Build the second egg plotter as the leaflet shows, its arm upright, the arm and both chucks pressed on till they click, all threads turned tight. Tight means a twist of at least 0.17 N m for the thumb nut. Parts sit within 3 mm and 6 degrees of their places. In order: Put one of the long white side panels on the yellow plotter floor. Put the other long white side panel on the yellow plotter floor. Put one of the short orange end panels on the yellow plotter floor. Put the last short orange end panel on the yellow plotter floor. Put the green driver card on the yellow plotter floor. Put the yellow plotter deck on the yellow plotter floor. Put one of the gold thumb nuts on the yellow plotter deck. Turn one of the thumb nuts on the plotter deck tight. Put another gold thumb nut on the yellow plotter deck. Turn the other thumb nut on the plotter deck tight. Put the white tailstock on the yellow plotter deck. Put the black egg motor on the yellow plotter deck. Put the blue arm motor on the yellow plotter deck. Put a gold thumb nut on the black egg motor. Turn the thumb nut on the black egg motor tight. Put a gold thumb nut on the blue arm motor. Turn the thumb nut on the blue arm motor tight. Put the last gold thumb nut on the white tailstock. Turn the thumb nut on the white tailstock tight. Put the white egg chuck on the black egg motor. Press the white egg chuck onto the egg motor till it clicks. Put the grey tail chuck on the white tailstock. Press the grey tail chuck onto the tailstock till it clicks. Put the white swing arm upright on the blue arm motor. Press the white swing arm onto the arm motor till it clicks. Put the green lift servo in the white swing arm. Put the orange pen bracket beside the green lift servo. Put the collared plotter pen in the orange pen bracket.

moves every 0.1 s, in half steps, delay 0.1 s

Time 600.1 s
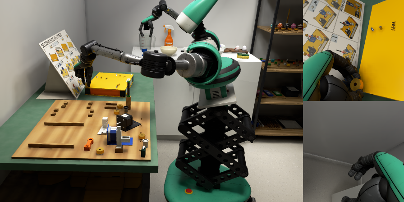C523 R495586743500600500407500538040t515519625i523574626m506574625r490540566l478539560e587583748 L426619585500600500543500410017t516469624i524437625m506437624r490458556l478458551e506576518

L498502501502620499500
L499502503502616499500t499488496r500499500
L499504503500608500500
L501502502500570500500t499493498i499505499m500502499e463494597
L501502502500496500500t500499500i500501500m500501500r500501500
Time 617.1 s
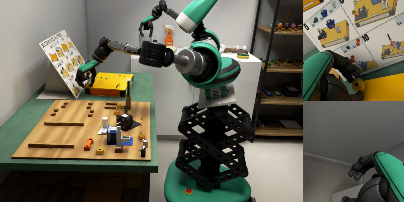C523 R495586743500600500407500538040t515519625i523574626m506574625r490540566l478539560e587583748 L426620584500600501594500534025t515473624i524433625m506434625r490459561l479460555e504567523

L503500501497380499500
L501500502497378499500e451496608
L502500504499378498500t502497500
L504500503499378498500e465510609
L504502503501380497500t502496499e470516611
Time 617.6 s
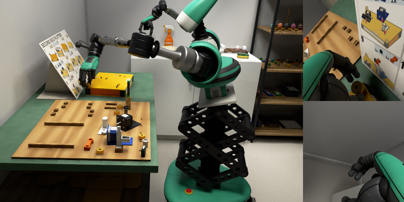C523 R495586743500600500407500538040t515519625i523574626m506574625r490540566l478539560e588582748 L426620585499600501518499598027t514476625i524433625m506433625r490459563l478460557e493564547

L501498502499400498500t502498500i500504500m500504501r500501504l501501503e484512594
L501498502499442498500t501498500
Lt501498500i499500500m500499500
L502498499502496499500t501492498i499501499m500500498r500500499l500499500
Lt501486497i499503499m500502498r500500497l501500498
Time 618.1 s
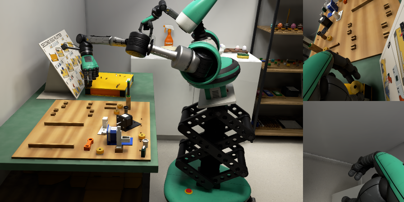C523 R495586743501600500407500538040t515519625i523574626m506574625r490540566l478539560e587583749 L426620585500600500462500592024t515475625i524435625m506435625r490460566l479461560e489567565

L502500499t502481495i499507498m500506498l501500497
L502500499r500500497l501500497
L503498496500506500500t501483495i500506499m500505499r500500497
L503500496500542500500i500506498l501500497e512474467
L502500495500586500500r500500497l500500498
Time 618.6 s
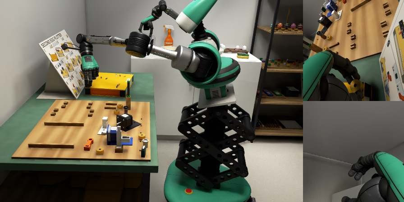C523 R495586743501600500407500538040t515519625i523574626m506574625r490540566l478539560e587583749 L426620585500600501464499593017t515471624i523438625m506439624r490460562l479461556e489567565

L502500495500614500500i499506498l500500498e532452411
L500502496500622500500r500499497l500500498
L500500496500622500500i499505499m500502499r500499497l500499498e543474398
L500500496500622500500t500484495
L500500496500622500500
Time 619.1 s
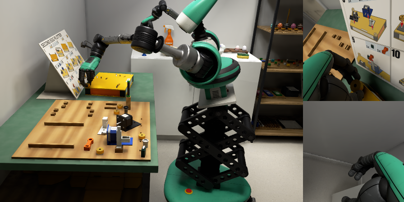C523 R495586743500600500407500538040t515519625i523574626m506574625r490540566l478539560e587583749 L426620585500600501557500582017t516471624i524438625m506439624r490459558l479460553e496558545

L500500496500624500500r500499499l500499499e552518398
L500502496500624500500t500486496
L501502497500622500500r500499499l500499499
L499502498501614502500t499487496r500499499l500499499
L498500496501604502500e524534460
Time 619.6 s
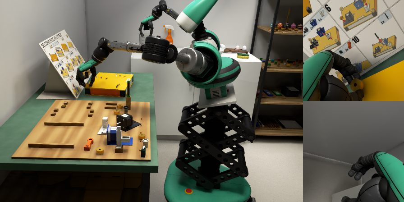C523 R495586743500600500407500538040t515519625i523574626m506574625r490540566l478539560e587582748 L426620585501600500600499492017t517470624i524437625m506439624r490458556l478459551e507563521

L499500498501600502500
L499500498501598502500e493546488
Re502500499 L499500498503598501500e479560502
L498502496502604499500e464560521
L498502496500612500500
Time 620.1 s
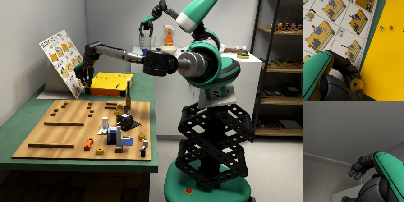C523 R495586743500600500407500538040t515519625i523574626m506574625r490540566l478539560e587583748 L426620585500600500560500420017t516469624i524437625m506438624r490458556l478458551e508574516

L497502499500618500500i498509497m500504498r499499500
L500502500502620499500
L500502500502618499500
L500502500502612499500t498487496m499505498e438496639
L503502501500564500500t499494498i499505498m500503499
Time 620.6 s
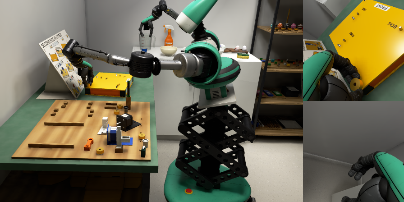C523 R495586743500600500407500538040t515519625i523574626m506574625r490540566l478539560e587583749 L426620585500600501465501406017t516469624i523437625m507438624r489457556l478458551e493581535

L500500500498486501500t501500500i501500500m501500500
L498500496498422501500t501500500i500498500m501498500e542496401
L499500494500390500500t501501500i500497500m500498500
L500498496503378501500
L500498500501382502500e573486407
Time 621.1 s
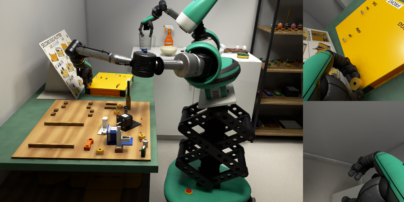C523 R495586743500600500407500538040t515519625i523574626m506574625r490540566l478539560e587583748 L426620585500600499501499400021t516471624i524434625m507435624r489457556l478458551e496579530

L500498500501388502500
L503498501501394502500i500501501
L503498501502398504500m500499501r500501502l500501501e532474474
Re500500500 L501498502502398504500
L500500500501396502500e502468508
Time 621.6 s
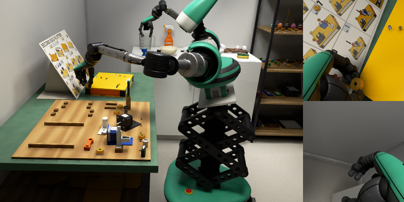C523 R495586743500600500407500538040t515519625i523574626m506574625r490540566l478539560e587582748 L426620585500600500581500442022t516471624i524434626m507435624r490458557l478459551e509575515

L500504500500394500500r500500501l501500501
L500498500500388500500r500500501l501500501
L501498502498382501500t499502501i500503500m500500501r500502508l501502508e456462566
L501498502498402501500t500499500i500502499
L501498502498434501500t500494499i500504499m500502500r500501505l501501505
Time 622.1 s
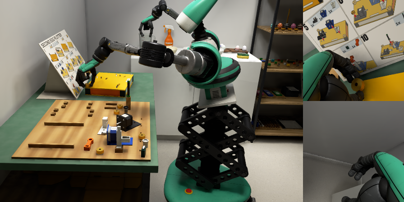C523 R495586743500600500407500538040t515519625i523574626m506574625r490540566l478539560e587583748 L426620585499600501595500533023t515473624i524435626m507435625r490459562l478461556e504567523

L502500499499466498500t501486497i499507498m499506498r500499498l501499498
Lt502482495i499508498m499508497r500500497l501499497
Lr500500497
Lt502483495i499509497r500500497l500500498
Lt502484496l500500498
L497500499499516498500t503485496i498508498r500500497l500500498
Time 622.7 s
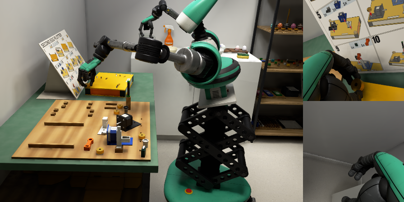C523 R495586743500600500407500538040t515519625i523574626m506574625r490540566l478539560e587583749 L426620585499600501585500552016t514470624i524438625m506440624r490460562l479460556e500565529

L496500500499558498500t503486496i498507498m500502499r500499497l500499498e525506462
L496500500500594500500t503488497i499506499m500501500l500499498
L497500499500612500500t502489497i500505499r500499498l500499498
L497500499500614500500t501491498m500500501r500499498l500499498
L496500500500610500500t501493498i499504498m501499500
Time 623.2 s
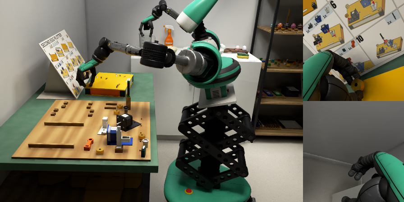C523 R495586743500600500407500538040t515519625i523574626m506574625r490540566l478539560e587582748 L426620585500600500600500502016t515470624i524438626m506440624r490459558l478459553e506568520

L496500502503604501500t500494499i499504499r500499499e509524482
L498500501503600501500t500496499i499503499m500498500r500499501l501500501
L498500501503600501500t500494498i499504499m499500500r500500502e478530514
L498502501500606500500t500493498i499505499m500501500r500500501
L500502500502612499500t500492498i499506498m500502499r500500499
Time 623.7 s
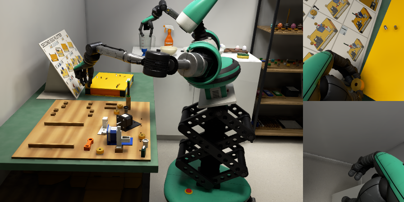C523 R495586743500600500407500538040t515519625i523574626m506574625r490540566l478539560e587582748 L426620585500600500564500423018t515471624i524437625m506438624r490458557l478458552e507575516

L501500502502616499500t500490498i499508498m500503499l500500499
L501500502502616499500
L501500502502612499500i499509497r500499499
L503502501502606499500t500492498i499508498e440496631
L503500501500566500500t500496499i500504499m500501500
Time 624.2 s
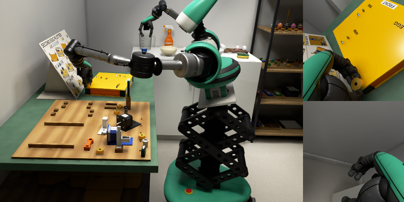C523 R495586743500600500407500538040t515519625i523574626m506574625r490540566l478539560e587582748 L425620586499600500474500404016t515469624i524436626m506439624r490458557l478458551e493581536

L502498499500492500500t500499500i500500501m500499500r500501500
L501500497499430498500t499500500i500499500
L500500496500396500500t500501500i500498500m500498500e558496379
L499500498500382500500t501502500i500497500m500498500
L499500498501380502500e572484401
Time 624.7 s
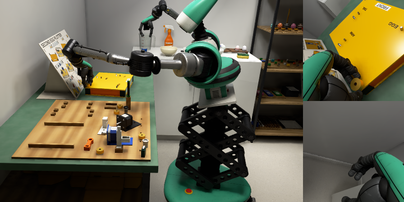C523 R495586743500600500407500538040t515519625i523574626m506574625r490540566l478539560e587582748 L426620585500600499485499401020t514471624i524435626m506437625r490458557l478459551e495579532

L499500498503384501500i499498500
L500500500504392503500
L501500502502396504500e534474471
L501500502501408502500t500497500i500503500m501502501r500502510l501502508
L501498502501440502500t501494499i500504499m500501500r500502509
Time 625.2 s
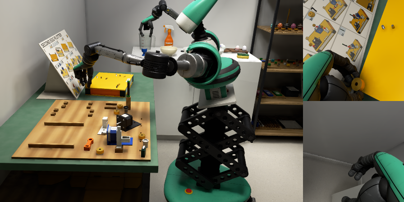C523 R495586743500600500407500538040t515519625i523574626m506574625r490540566l478539560e587583749 L426620585500600500573500432023t515472624i523433626m506436625r490458557l478459551e508575516

Lt501488497i500507498m500504499r500501505l500501505
L498498501500494500500t502483495i499508497m500506497r500499498l500500498
Lm500505498r500500497l501500497
Lt502483495i499507498m500504498r500500497l501499498
Lm500503499r500500497l501499498
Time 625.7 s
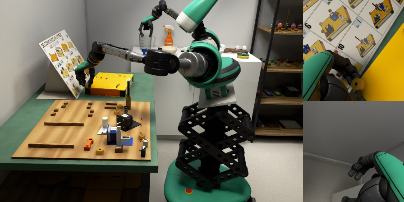C523 R495586743500600500407500538040t515519625i523574626m506574625r490540566l478539560e587582748 L426620585500600500589500455016t514469624i523437625m506440623r490460562l479460556e509573515

Lt503485495l500500498
Lt504476491i498511496m499506497r500500497l500500498
Lt504472489i498513496m499508496l500500498
L497498504500514500500i498514495m499509496r499499498
L497496506501536502500t505472489l500499498
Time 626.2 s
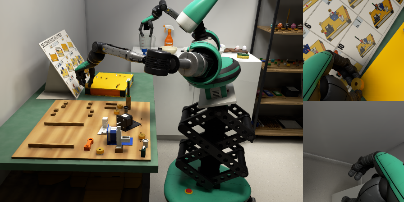C523 R495586743500600500407500538040t515519625i523574626m506574625r490540566l478539560e587582748 L426620585500600500589500454014t514468624i523437625m506441623r491460558l479460553e509573515

L498496508501550502500r500499499
L499496507500556500500t504471488m500506497r500499499e490506507
L499496507502544499500r500499499l500499499
L499496507503524501500
hold
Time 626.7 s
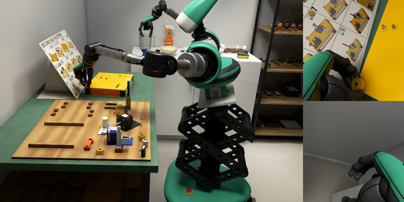C523 R495586743501600500407500538040t515519625i523574626m506574625r490540566l478539560e587582748 L425620585500600500566500425014t516469624i524437625m505443623r490458557l478458551e508575516

Lt502471488r500499499
hold
L499496507500506500500
L500496509500526500500
L501496511500546500500
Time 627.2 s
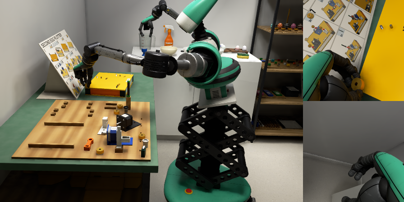C523 R495586743500600500407500538040t515519625i523574626m506574625r490540566l478539560e587582748 L425620585499600500564500423014t515469624i524437625m505442623r490457556l478458551e508575516

L501496511502558499500
L501496511502556499500
L503496510503536501500
L503494510503516501500
hold
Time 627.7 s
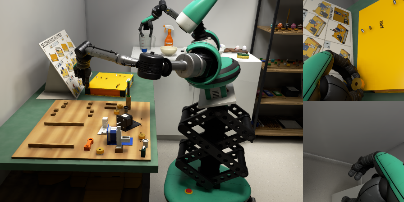C523 R495586743501600500407500538040t515519625i523574626m506574625r490540566l478539560e587582748 L425620585500600500532500405014t516469624i523437625m505443622r490457556l478458551e503578521

Lt500471488i498515495m501505498
hold
L506494511500516500500
L507494512500538500500e478496527
L507494512500556500500
L507494512502560499500
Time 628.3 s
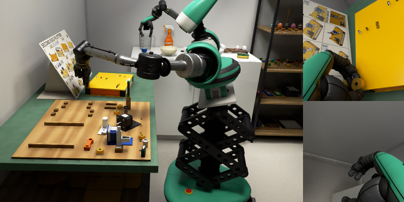C523 R495586743501600500407500538040t515519625i523574626m506574625r490540566l478539560e587582748 L425620585499600500522500402014t516469624i523437625m506442623r490457556l478458551e501578523

L508494511502548499500
L508494511t497471488m500504498
hold
hold
hold
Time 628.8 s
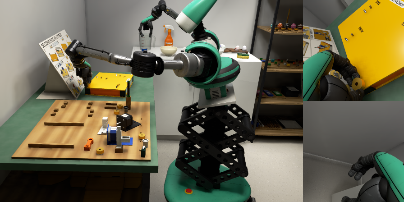C523 R495586743501600500407500538040t515519625i523574626m506574625r490540566l478539560e587582748 L425620586499600500493500400014t518469624i523437625m506444623r490457556l478458551e496579530

L512494510502520499500
L515494510502534499500t495471488m500503499
L513494511502540499500
L511492512502538499500
L510494511502526499500t493471487i498514495m500503498
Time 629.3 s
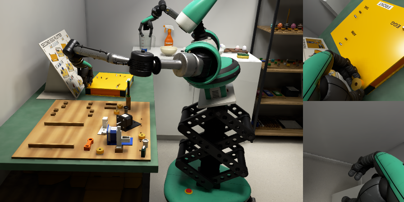C523 R494586743501600500407500538040t515519625i523574626m506574625r490540566l478539560e587582748 L426620586499600500475500403014t518469624i523437625m506443623r490457556l478458551e494579534

L510494511502514499500
hold
hold
Lt494478492i499511497
Lt497492498i500504499m500501500
Lt500501500i500499500m500499500
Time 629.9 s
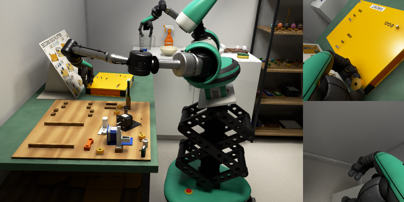C523 R495586743501600500407500538040t515519625i523574626m506574625r490540566l478539560e587582748 L426620586500600500468500405014t519469624i524437625m505444623r490457556l478458551e493579537

Lt500501500i499498500m500498500
Lt499500499i500497500m500497500
Lt499499499i500496500m500497500
Lt499500499i500495500m500494501r500501502l500501501
Lt498499499i500497500m501493501r500503503
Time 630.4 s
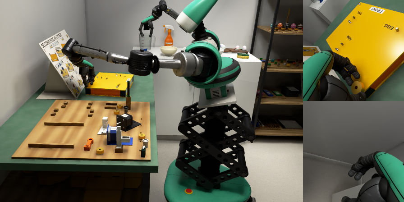C523 R495586743500600500407500538040t515519625i523574626m506574625r490540566l478539560e588582749 L427620587500600500467500406024t518476625i524434625m505440623r490457556l478458551e492579538

L501496502t497499499m501493501r500502506l501502505
L501488502t496498499m501496501r500501504l500501503
L502476499t496497500m501497501r500500503l501502506
L503462494500496500500t496496500r500500502l500501504e506478494
L507452487500488500500t498500500i500497500m500496500r500500502l501501504
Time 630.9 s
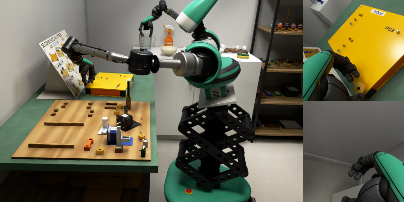C523 R495586743501600500407500538040t515519625i523574626m506574625r490540566l478539560e587582748 L427617587500600501466501406028t514475624i524432625m506432625r490460562l479461556e492579538

L509452470500478500500t500503500m500497500r500500502
L513458452500470500500t502503500r500500502
L520470431500464500500t502502500r500500502l500500501
L526476416500462500500r500500502
L530484403500462500500
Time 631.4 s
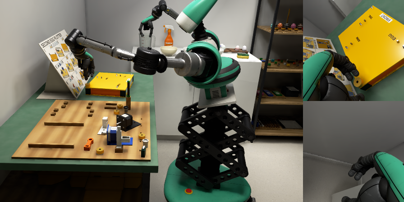C523 R495586743500600500407500538040t515519625i523574626m506574625r490540566l478539560e587582748 L430607576500600500489500401033t515477624i524429625m506429625r490460565l479461559e499575527

L531486396500464500500e567502426
L531492391500466500500
L531492393502466499500
L533494392502468499500
L534496389499470498500
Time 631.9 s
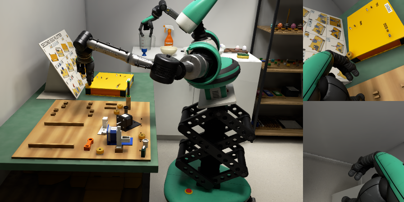C523 R495586743500600500407500538040t515519625i523574626m506574625r490540566l478539560e587583749 L437604550499600501520501402033t515477624i524429625m506429625r490460566l479461560e516577509

L532498390499470498500
L533498392500470500500
L533498392500470500500
L532498390499472498500
L532500390499472498500
